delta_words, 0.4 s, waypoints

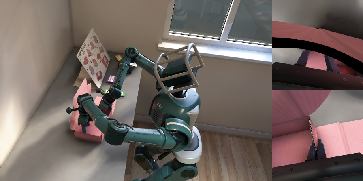R -150 1162 1171, -53 84 9, 17 0 98, 3. L -184 1084 951, -1 100 0, 17 0 99, 44. Base. Camera 2031, 6 64 77, 100 -9 0

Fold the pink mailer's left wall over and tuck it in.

R right 1 down 11 away 1 tipaway 0 close 3 L left 1 down 13 away 5 tipaway 1 tipleft 7 open 5 B500500500
